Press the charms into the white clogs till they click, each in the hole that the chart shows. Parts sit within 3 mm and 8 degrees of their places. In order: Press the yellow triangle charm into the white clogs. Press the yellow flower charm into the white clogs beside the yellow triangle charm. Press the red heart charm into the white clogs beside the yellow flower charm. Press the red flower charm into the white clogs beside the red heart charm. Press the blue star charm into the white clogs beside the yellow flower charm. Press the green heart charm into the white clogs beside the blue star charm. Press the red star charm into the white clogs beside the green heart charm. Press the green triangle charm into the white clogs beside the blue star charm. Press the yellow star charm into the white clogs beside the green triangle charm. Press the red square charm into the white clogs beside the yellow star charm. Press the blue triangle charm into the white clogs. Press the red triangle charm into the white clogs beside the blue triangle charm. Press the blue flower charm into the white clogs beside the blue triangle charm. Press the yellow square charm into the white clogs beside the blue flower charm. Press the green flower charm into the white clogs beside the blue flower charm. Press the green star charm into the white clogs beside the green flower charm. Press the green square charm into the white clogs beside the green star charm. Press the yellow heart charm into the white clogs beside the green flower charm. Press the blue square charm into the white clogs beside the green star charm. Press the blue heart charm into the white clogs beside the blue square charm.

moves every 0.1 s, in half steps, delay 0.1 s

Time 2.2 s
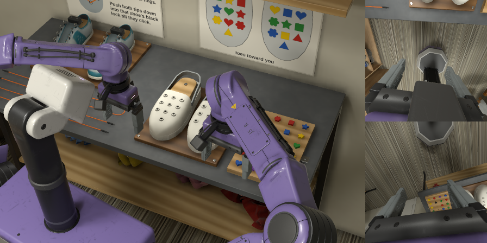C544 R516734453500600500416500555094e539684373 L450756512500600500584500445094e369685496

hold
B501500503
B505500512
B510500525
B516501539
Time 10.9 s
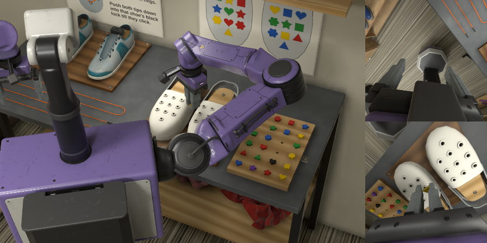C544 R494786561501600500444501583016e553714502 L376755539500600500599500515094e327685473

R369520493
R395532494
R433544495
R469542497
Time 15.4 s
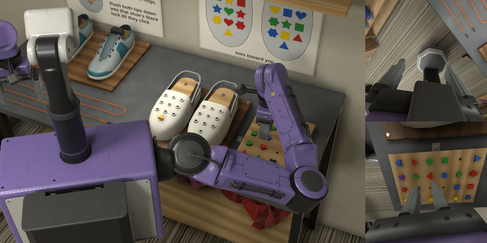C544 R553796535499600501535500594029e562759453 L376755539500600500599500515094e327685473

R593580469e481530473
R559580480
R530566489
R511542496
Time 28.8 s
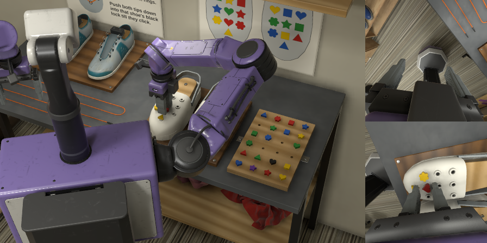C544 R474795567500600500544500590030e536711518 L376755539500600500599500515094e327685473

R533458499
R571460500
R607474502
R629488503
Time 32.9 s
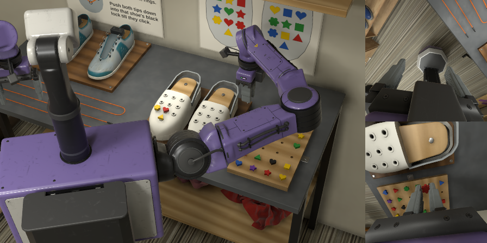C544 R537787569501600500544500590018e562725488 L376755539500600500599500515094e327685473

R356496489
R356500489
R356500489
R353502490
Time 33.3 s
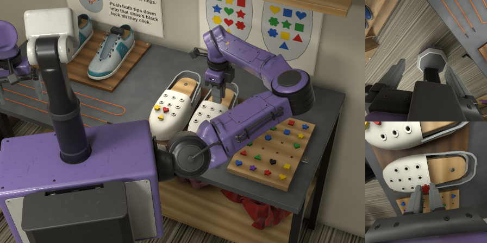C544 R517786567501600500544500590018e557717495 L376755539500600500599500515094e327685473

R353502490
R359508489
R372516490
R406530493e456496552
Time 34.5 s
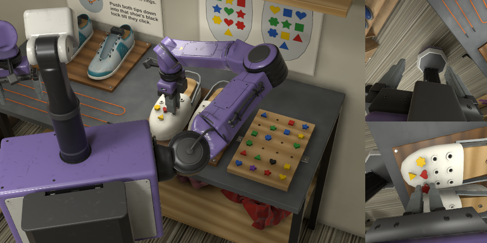C544 R481792564500600500544500590018e543711513 L376755539500600500599500515094e327685473

R501534498
R500532500
R500524500
hold
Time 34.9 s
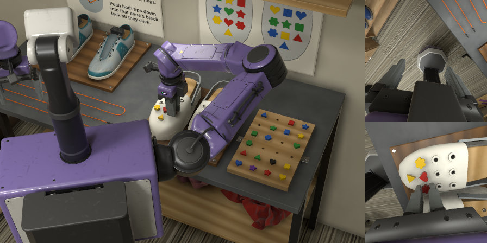C544 R481796564500600500544500590018e542712514 L376755539500600500599500515094e327685473

R501506498
R501496498
R501494498
hold
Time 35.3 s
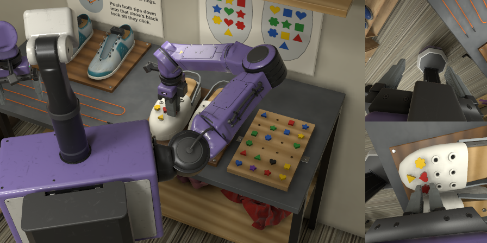C544 R481796564500600500544500590018e542712514 L376756540500600500599500515094e327685473

hold
hold
hold
R500492500501500498511
hold
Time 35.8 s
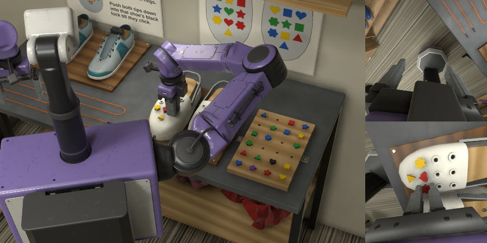C544 R481796564500600500544500590018e542712514 L376755540500600500599500515094e327685473

hold
R501500498
R503498500
R508480499
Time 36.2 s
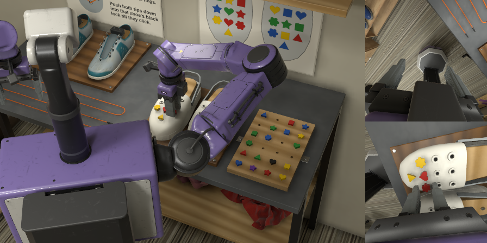C544 R481795564500600501544499590029e542712513 L376755539500600500599500515094e327685473

R521460497
R559456496
R600468494
R634484494
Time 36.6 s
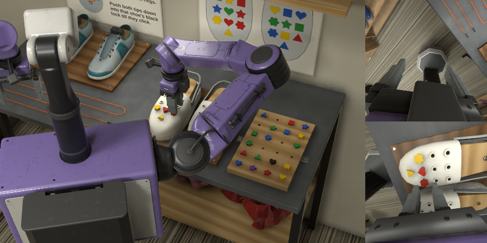C544 R484790564500600501544499590029e545711510 L376756539500600500599500515094e327685473

R650494494
R653498494
R651500493
R650502492
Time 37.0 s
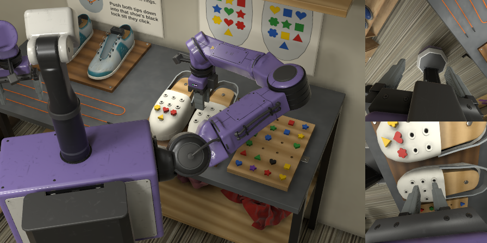C544 R507788563500600501544499590029e556717497 L376755539500600500599500515094e327685473

R650506492
R650512492
R650518492
R650526492497500497500e511572459
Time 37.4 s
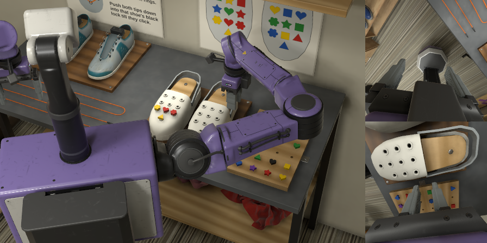C544 R531788563499600501544499590029e564730485 L376755539500600500599500515094e327685473

R650532492
R648536490
R647540492
R647544492
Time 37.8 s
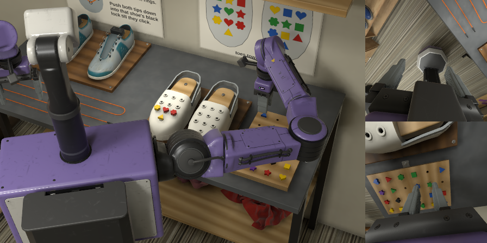C544 R555793562499600500543500590029e565741479 L376755539500600500599500515094e327685473

R643552494
R624566494
R599578495
R564576497
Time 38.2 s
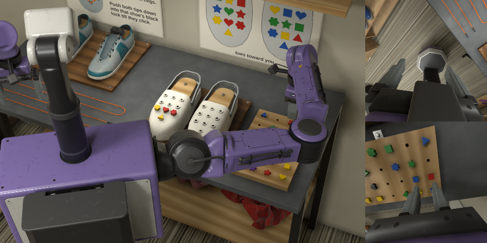C544 R578801561499600500543501590029e565741479 L376755539500600500599500515094e327685473

R533562499
R513538500
hold
hold
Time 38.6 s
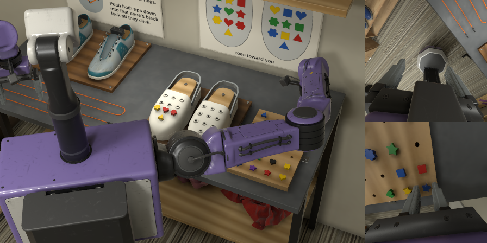C544 R586812561500600499544500590029e564735483 L376755540500600500599500515094e327685473

hold
hold
R500500500500500500471
hold
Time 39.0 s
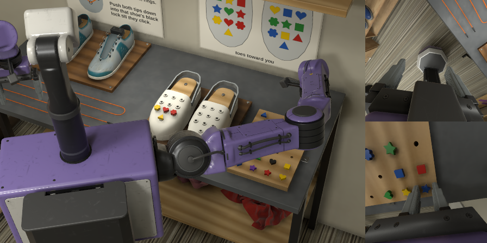C544 R586812561500600500544500590024e564735483 L376755539500600500599500515094e327685473

hold
hold
R500486500
R500462500
R482436503
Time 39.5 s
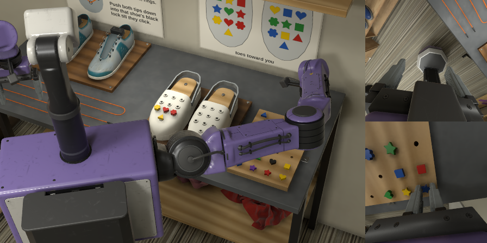C544 R586812561500600500544500590019e564735483 L376755539500600500599500515094e327685473

R452418506
R416416512500500500500
R388424517
R371438518500500500500
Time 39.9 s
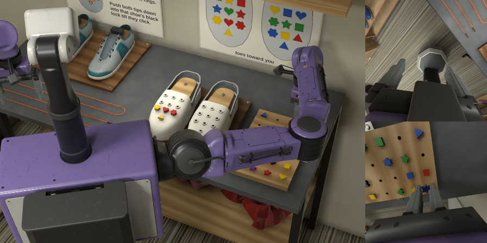C544 R578799562500600501544499590019e565740479 L376755539500600500599500515094e327685473

R363448522
R360456522
R357462522502500501500
R355468521
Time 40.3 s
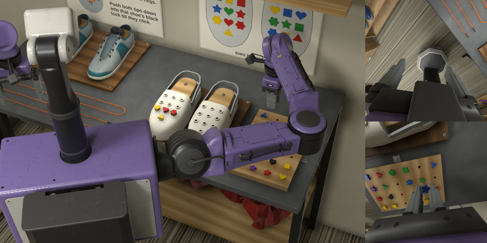C544 R556791566501600501544499590019e565737481 L376755539500600500599500515094e327685473

R354474522
R354480522502500501500
R351488522
R351496522
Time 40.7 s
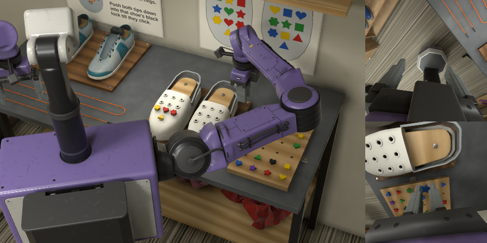C544 R533786569502600501544498590019e562724489 L376755539500600500599500515094e327685473

R350500521502498501500
R351500522
R350500521
R351502522503500503500
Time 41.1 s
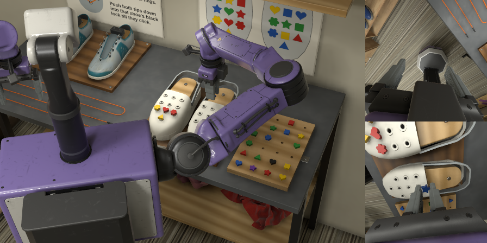C544 R509786572502600502543497590019e554714500 L376755539500600500599500515094e327685473

R350502521
R354504522
R358508520502500501500
R379516518
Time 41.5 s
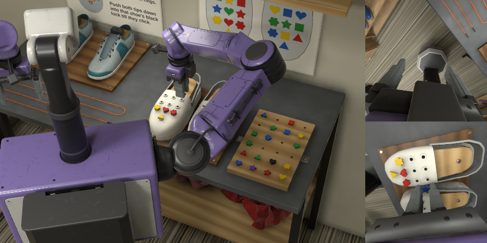C544 R486786575502600503543497590019e541709513 L376755539500600500599500515094e327685473

R413528512
R449528507
R477522502
hold
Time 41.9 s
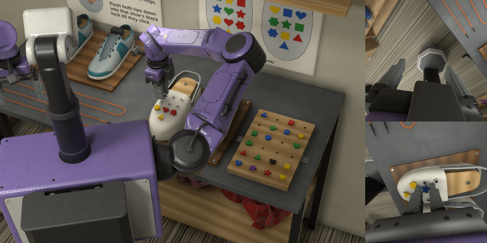C544 R472790577502600503543496590019e530708522 L376756540500600500599500515094e327685473

hold
hold
hold
R500512500
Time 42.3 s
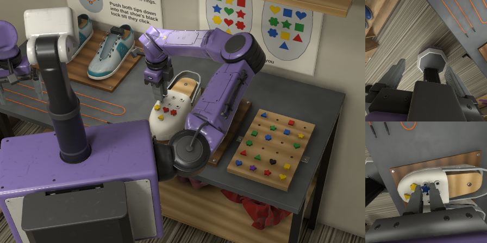C544 R471790577502600503543496590019e529709522 L376755539500600500599500515094e327685473

R500522500
R500532500
R500532500
R500526500
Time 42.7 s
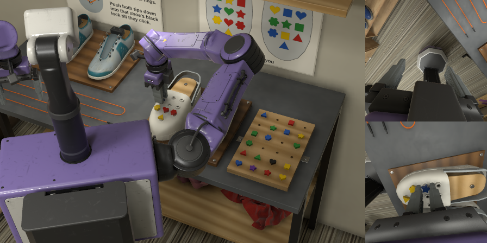C544 R471794577502600503543497590019e529710523 L376755539500600500599500515094e327685473

hold
R500508500
R500496500
R500494500
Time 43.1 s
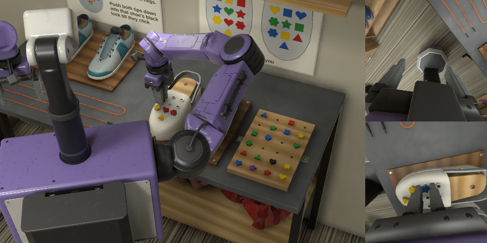C544 R471794577502600504543496590019e529711523 L376755539500600500599500515094e327685473

hold
hold
hold
hold
R500492500500500500510
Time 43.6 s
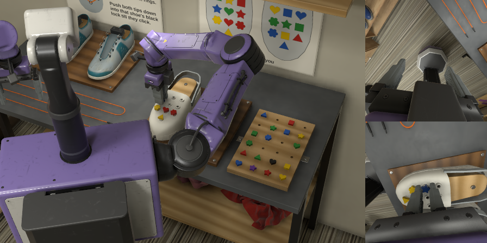C544 R471794577502600503543497590020e529710523 L376755540500600500599500515094e327685473

hold
hold
hold
R501500498
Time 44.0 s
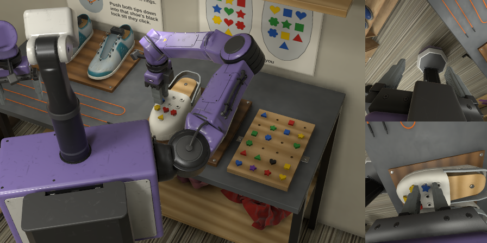C544 R471793577501600503543497590030e529710523 L376755539500600500599500515094e327685473

R508484497
R523470491
R559466477
R595476463
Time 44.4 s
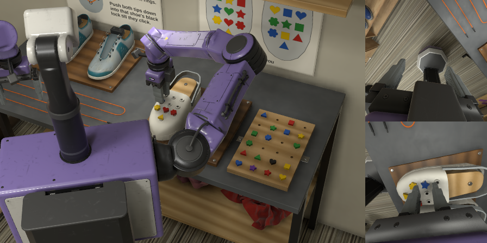C544 R473790577501600503543497590030e530709522 L376756540500600500599500515094e327685473

R623488453
R632496450
R635500450
R634500449497500500500
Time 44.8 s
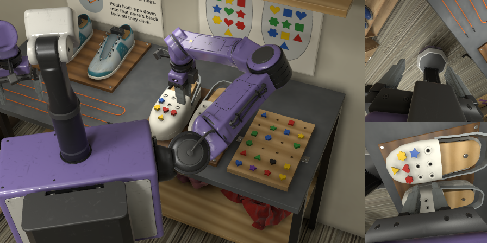C544 R492788570501600503543497590030e544710510 L376755539500600500599500515094e327685473

R632500448
R634500446
R635504447
R634506449496500499500
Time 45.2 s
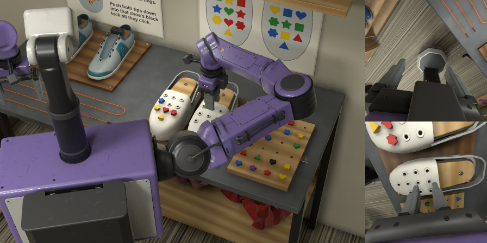C544 R514787562500600503543497590030e559719493 L376755539500600500599500515094e327685473

R631514449e527652407
R628520449
R634528446
R635530445497502497500
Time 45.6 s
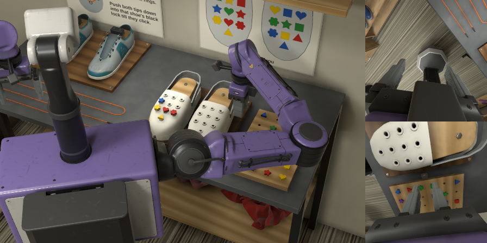C544 R536790555499600502543498590030e565743477 L376755539500600500599500515094e327685473

R634536446496502499500
R634542449
R631548452
R625554452497500497500
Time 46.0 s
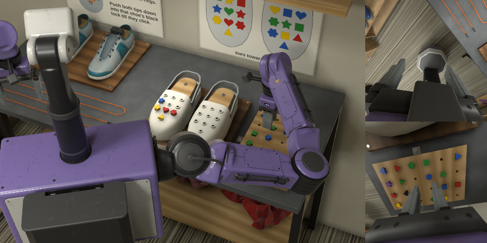C544 R557795547499600501544499590030e564754465 L376755539500600500599500515094e327685473

R606568459
R581578467
R551576481
R525562490
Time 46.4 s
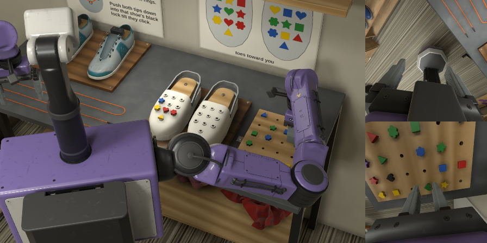C544 R574806541499600500543500590030e563758458 L376755539500600500599500515094e327685473

R508538497
hold
hold
hold
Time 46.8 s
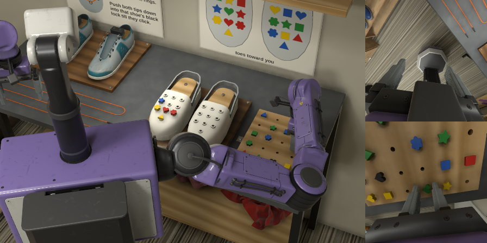C544 R576813540500600500544500590030e562760457 L376755539500600500599500515094e327685473

R500500500500500500471
hold
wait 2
R500496500
R500474500e502498501
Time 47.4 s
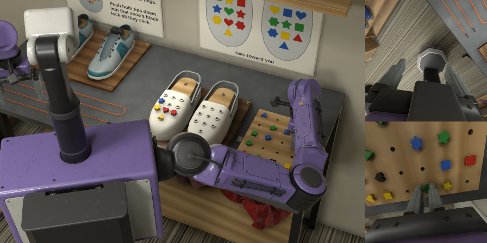C544 R576813540500600500544500590017e562760457 L376755539500600500599500515094e327685473

R495450503e505490504
R470424511
R439412522
R406416533
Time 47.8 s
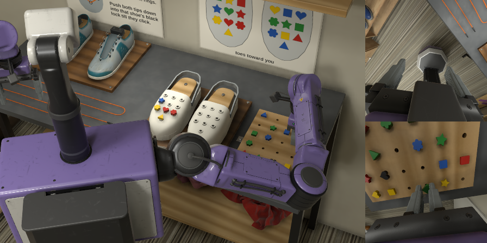C544 R575807540500600500544500590017e562759457 L376755539500600500599500515094e327685473

R385430541
R373444546
R369452548
R366458548
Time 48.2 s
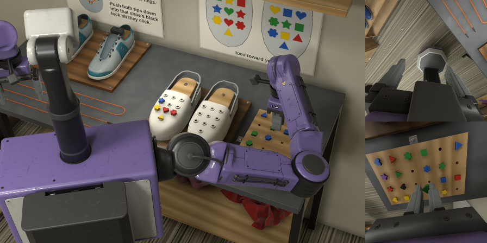C544 R558794546501600500543500590017e564753464 L376755539500600500599500515094e327685473

R366462548
R363470548
R365478550502500501500
R365486550
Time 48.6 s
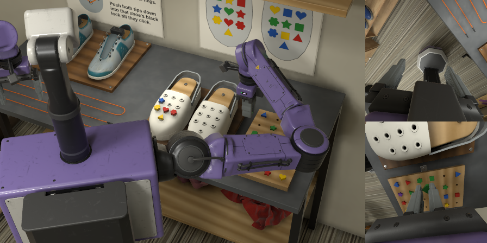C544 R536788554501600499543500590017e565743476 L376755539500600500599500515094e327685473

R363492551
R359498550
R358500552
R358502552
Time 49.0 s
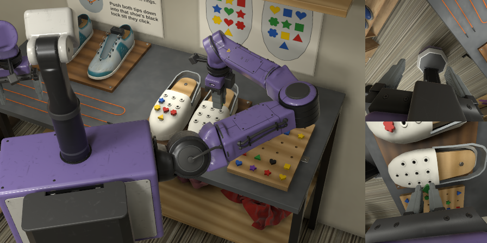C544 R514786561502600499543500590018e559720493 L376755539500600500599500515094e327685473

R358502552
R362504550
R371510545
R402520534
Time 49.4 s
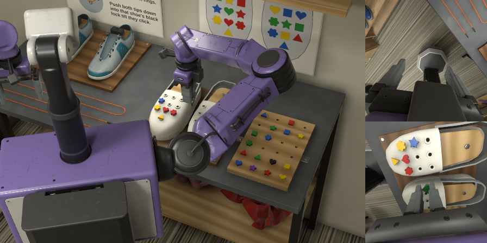C544 R491786569501600499543500590018e545710510 L376755539500600500599500515094e327685473

R436530522
R471526512
hold
hold
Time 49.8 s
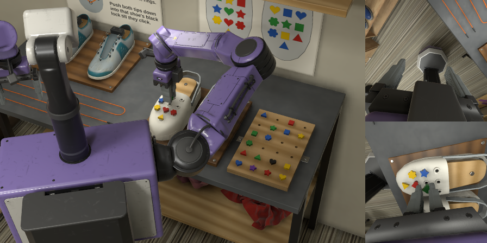C544 R478790573501600500543500590018e536710518 L376756540500600500599500515094e327685473

hold
hold
R500512500
R500524500
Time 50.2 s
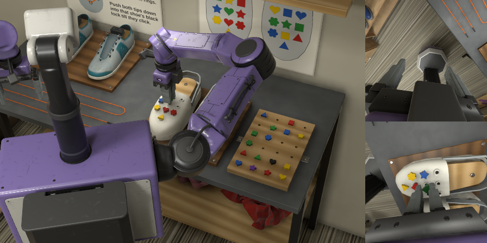C544 R478790574500600500543500590018e535710518 L376755539500600500599500515094e327685473

R500534500
R500532500
R500524500
hold
